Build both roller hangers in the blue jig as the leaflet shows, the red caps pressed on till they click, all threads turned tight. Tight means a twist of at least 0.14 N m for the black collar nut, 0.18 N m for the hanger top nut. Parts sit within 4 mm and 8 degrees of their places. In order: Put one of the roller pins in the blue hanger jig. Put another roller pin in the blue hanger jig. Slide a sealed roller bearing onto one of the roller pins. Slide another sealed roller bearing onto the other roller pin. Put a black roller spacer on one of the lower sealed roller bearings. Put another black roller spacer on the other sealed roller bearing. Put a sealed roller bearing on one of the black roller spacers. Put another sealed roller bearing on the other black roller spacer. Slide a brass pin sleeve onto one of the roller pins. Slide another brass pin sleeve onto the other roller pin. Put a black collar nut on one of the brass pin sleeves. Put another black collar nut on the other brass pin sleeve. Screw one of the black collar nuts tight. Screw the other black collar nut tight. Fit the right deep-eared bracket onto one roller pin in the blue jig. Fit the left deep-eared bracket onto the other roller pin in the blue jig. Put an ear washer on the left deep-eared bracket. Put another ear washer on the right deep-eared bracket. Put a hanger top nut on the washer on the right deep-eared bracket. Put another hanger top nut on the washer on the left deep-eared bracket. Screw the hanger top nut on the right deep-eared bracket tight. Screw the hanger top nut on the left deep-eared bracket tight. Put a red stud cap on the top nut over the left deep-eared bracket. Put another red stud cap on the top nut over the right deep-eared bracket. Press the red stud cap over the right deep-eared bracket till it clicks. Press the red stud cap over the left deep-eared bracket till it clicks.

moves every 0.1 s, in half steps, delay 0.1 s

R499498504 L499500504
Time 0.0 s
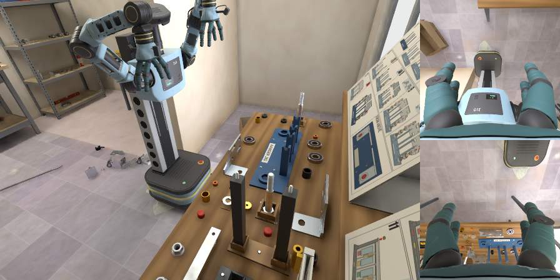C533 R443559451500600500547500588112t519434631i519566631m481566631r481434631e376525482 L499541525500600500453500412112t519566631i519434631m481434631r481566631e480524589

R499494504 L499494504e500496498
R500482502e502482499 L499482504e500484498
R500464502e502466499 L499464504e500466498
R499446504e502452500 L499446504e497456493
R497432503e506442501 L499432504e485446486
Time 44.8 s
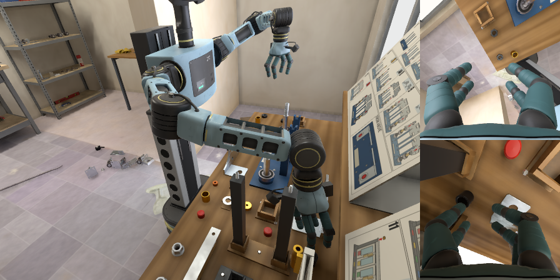C533 R549621333513598486496515599041t519452631i519509627m481508627r481453631e470555368 L570578499500600500416500445060t519538631i519462631m481462630r481538631e558535574

Ri500486491m500486491
Ri500487491m500487491
Ri500489490m500490491
Ri500492492m500493492
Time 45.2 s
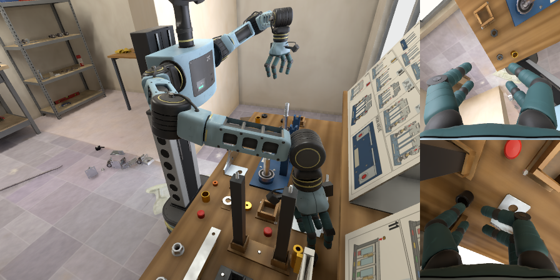C533 R549621333513598486496515599025t519451631i519492617m481492617r481452631e470555368 L570578499500600500416500445060t519538631i519462631m481462630r481538631e558535574

Ri500495493m500496493
Ri500497494m500497494
Ri500498494m500497494
Ri500498494m500498494
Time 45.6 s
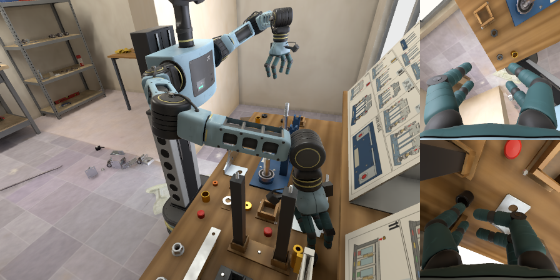C533 R549621333513598486496515599017t519451631i519485609m481485609r481452631e470555368 L570578499500600500416500445060t519538631i519462631m481462630r481538631e558535574

hold
hold
hold
hold
R499508494
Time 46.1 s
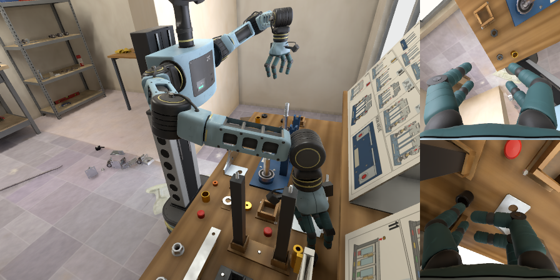C533 R549621333513598486496515599015t519451631i519483602m481483603r481452631e470555368 L570578499500600500416500445060t519538631i519462631m481462630r481538631e558535574

R501518488
R501526488
R499530494
R499532498
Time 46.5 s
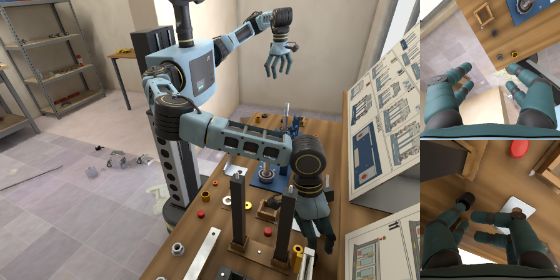C533 R549624331513598486496514599015t519451631i519483602m481483603r481452631e472556368 L570578499500600500416500445060t519538631i519462631m481462630r481538631e558535574

R498532500
R498524501
R497516503
R496508507500502500500
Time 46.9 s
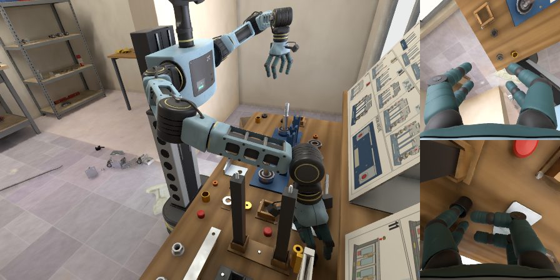C533 R549629331513598486496515599015t519451631i519483602m481483603r481452631e473558369 L570578499500600500416500445060t519538631i519462631m481462630r481538631e558535574

R495502511
R494500515
R494498517
R491498522e491488496
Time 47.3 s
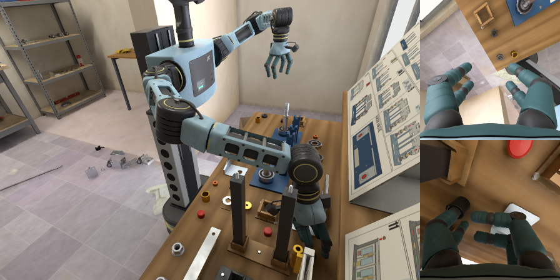C533 R549630332513598486497515599015t519451631i519483602m481483603r481452631e472558368 L570578499500600500416500445060t519538631i519462631m481462630r481538631e558535574

R490498526
R488498532
R488498534
R488498534
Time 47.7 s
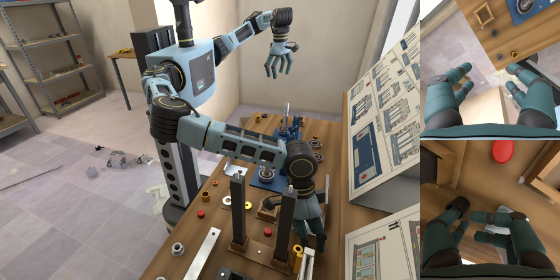C533 R547630336513598486497515599015t519451631i519483602m481483603r481452631e470556367 L570578499500600500416500445060t519538631i519462631m481462630r481538631e558535574

R488498534
R488498534
R488498532
hold
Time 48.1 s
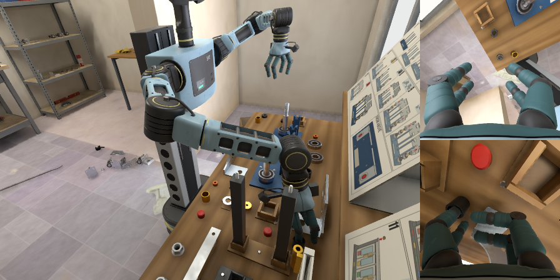C533 R546630341513598486497515599015t519451631i519483602m481483603r481452631e467556367 L570578499500600500416500445060t519538631i519462631m481462630r481538631e558535575

R495498511
R499492504
R500484502
R500472500
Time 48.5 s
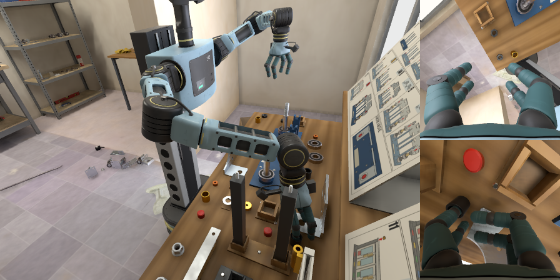C533 R545629343513598486497515599015t519451631i519483602m481483603r481452631e465555366 L570578499500600500416500445060t519538631i519462631m481462630r481538631e558535574

R498462501
R498456501
R498458501
R500470500
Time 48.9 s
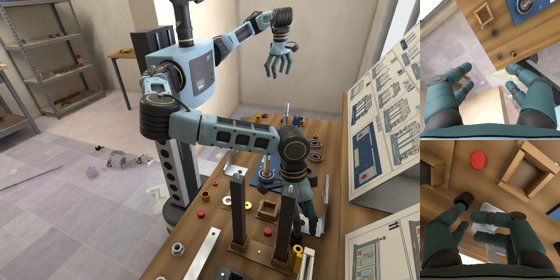C533 R545624343513598486497515599015t519451631i519483602m481483603r481452631e464554366 L570578499500600500416500445060t519538631i519462631m481462630r481538631e558535574

hold
hold
hold
R498498501
hold
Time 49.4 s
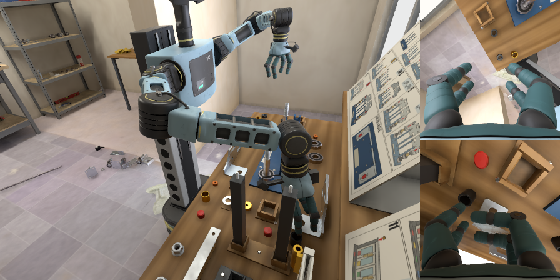C533 R545621343513598486497514599015t519451631i519483602m481483603r481452631e464553366 L570578499500600500416500445060t519538631i519462631m481462630r481538631e558535574

hold
R499474504500488508500t500512500i500544529m500544529r500512500
R503448507500474516500
R510414521499450533500t500512500m500539521r500511500
R518394539493428548500t500512500r500511500
R525392561487410557500t500504500i500507501m500507501r500504500
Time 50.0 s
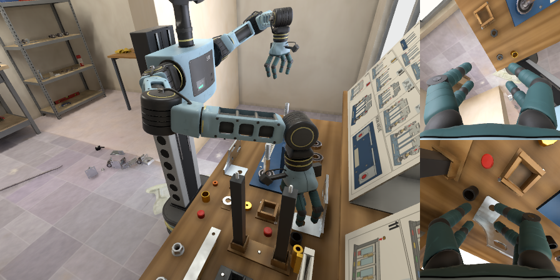C533 R545615344507599487484514598040t519463631i519519630m481519630r481462631e467550367 L570578499500600500416500445060t519538631i519462631m481462630r481538631e558535574

R531400581480398559500t500506498i500491497m500491497r500511498
R533418596472390557500t500504500i500502500m500501500r500505500e585446557
R535434607466388552500r500505500e569448555
R534450612458386542500t500506499i500495499m500495499r500510498
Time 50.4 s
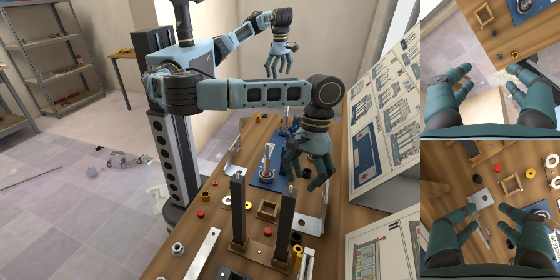C533 R550598355485596476432508573034t519471630i519521630m481521630r481471631e481543374 L570578499500600500416500445060t519538631i519462631m481462630r481538631e558535574

R534460619456386531500t500501500i500503501m500503501r500501500
R533464625454390520500
R531466624458400511500
R527472607467420503500i500503500
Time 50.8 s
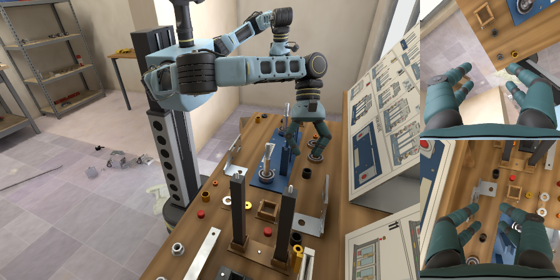C533 R557591373492583445401502516034t519474631i519524631m481524631r481475630e488535380 L570578500500600500416500445060t519538631i519462631m481462630r481538631e558535574

R521480585478444499500
R513488552488468499500
hold
hold
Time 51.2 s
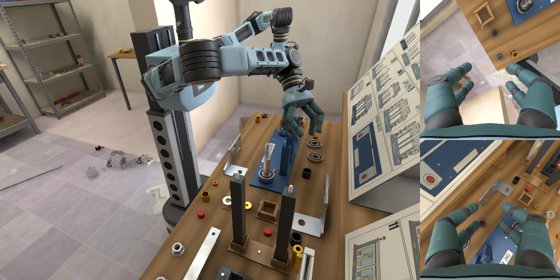C533 R562587388514573434402500479038t519473631i519527631m481526631r481473631e490531384 L570578500500600500416500445060t519538631i519462631m481462630r481538631e558535574

hold
hold
B500499500
B500491500
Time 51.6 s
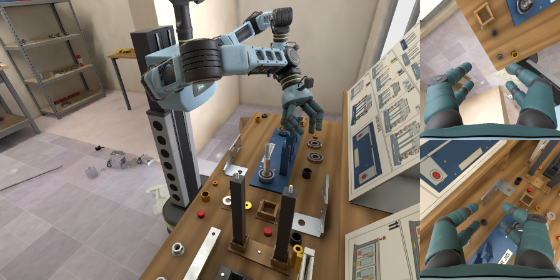C533 R562586389516573434403499477038t519473631i519527631m481526631r481473631e491530384 L570578500500600500416500445060t519538631i519462631m481462630r481538631e558535574

B499477499
B499462498
B498452497
B498446497
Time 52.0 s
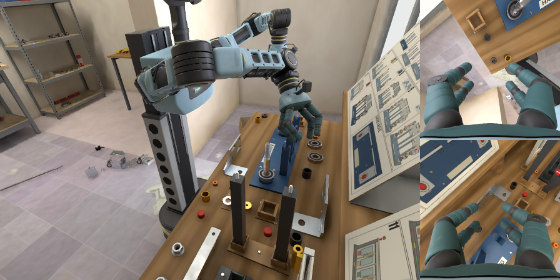C533 R556586379515573433403499477038t519473631i519527631m481526631r481473631e485530376 L565578489500600499416500446060t519538631i519462631m481462630r481538631e554535566

B498446498
B499452498
B499464498
B499479499
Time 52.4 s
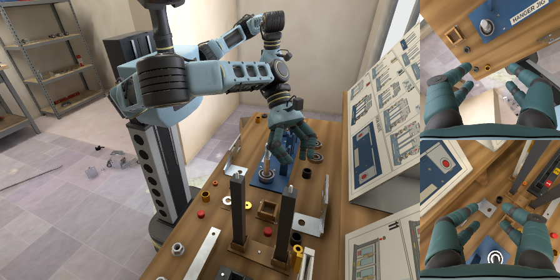C533 R544587357515573434402500478038t519473631i519527631m481526631r481473631e474530356 L553578468501600500416501446060t519538631i519462631m481462630r481538631e543535545

hold
hold
hold
hold
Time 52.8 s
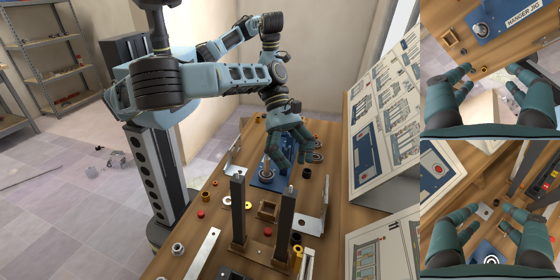C533 R542586355515573433402500478038t519473631i519527631m481526631r481473631e471530352 L552578466500600500416500446060t519538631i519462631m481462630r481538631e540535541

hold
hold
hold
hold
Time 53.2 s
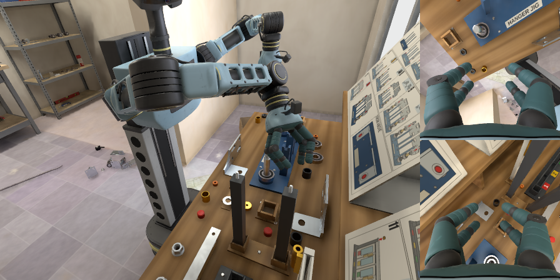C533 R542586355515573434402500478038t519473631i519527631m481526631r481473631e471530352 L552578466500600500416500446060t519538631i519462631m481462630r481538631e540535541

R498508491 L503504478497504497500t500496500i500504500m500504500r500496500
R497518479 L507508450495510497500t500495500i500505500m500505500r500495500
R496534462 L515514409487520493500t500495500i500505500r500495500
R496546448 L522520378480528489500t500495500i500505500m500505500r500495500
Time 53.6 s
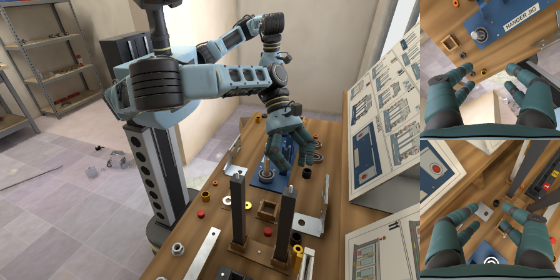C533 R542587354515573433402499478038t519473631i519527631m481526631r481473631e471531351 L552579463501600498415500448055t519535631i519464631m481464630r481535631e542534539

R495560433 L528524353470540487500t500495500i500505500m500505500r500495500
R493570422 L531528339462548485500t500499500i500501500m500501500r500499500e534506414
R494576419 L532528333456556486500t500494499i500510498m500510499r500491499e532518417
R492578418 L533530329452560487500t500499500i500502500m500502500r500498500e531532419
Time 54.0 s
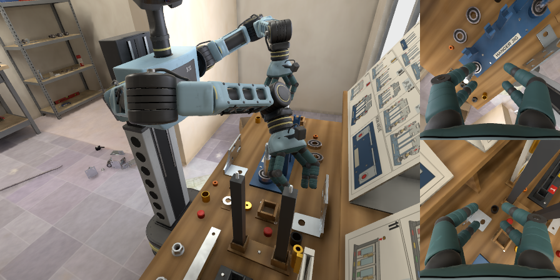C533 R542596344515573433402499478038t519473631i519527631m481526631r481473631e468535347 L557582441505599485406499466045t519530631i519469631m481469631r481531631e547534525

R494572429500498498500 L535534330448562492500t500494499i500509499m500508499r500491499e529546418
R496562439 L537540332446562496500t500501501i500498501m500498501r500502501e529566412
R495552458 L537558338447560500500m500498501
R496538472 L535576348450556503500
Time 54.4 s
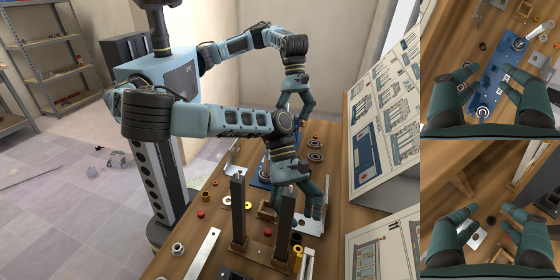C533 R541610331515573434403500478038t519473631i519527631m481526631r481473631e466541343 L563589409497590456400498504037t519527631i519474631m481473630r481526631e552539511

R497524487 L531602376456548504500
R497510493 L524618405462540504500r500501500
L515612442470528503500
L509590471479518503500
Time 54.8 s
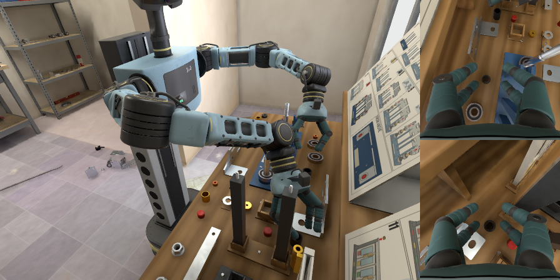C533 R541614328516573434403500477038t519473631i519527631m481526631r481473631e465544343 L567604388479578441405498531041t519528632i519471631m481471631r481529631e553556495

L502556490487510501500
hold
L500510502
hold
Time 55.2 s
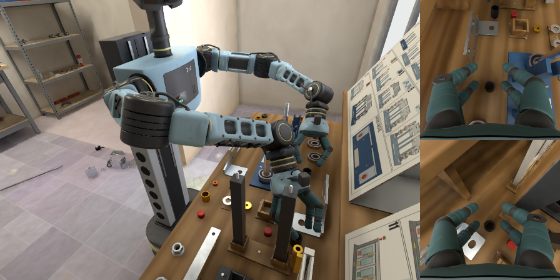C533 R541614328516573434403500477038t519473631i519527631m481526631r481473631e465544342 L568613386475573437407500537041t519528632i519471631m481471631r481529631e552566492

hold
hold
L498500501
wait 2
R500512502 L499512504t500499500i500501500m500502500r500498500
R500528502 L499528504
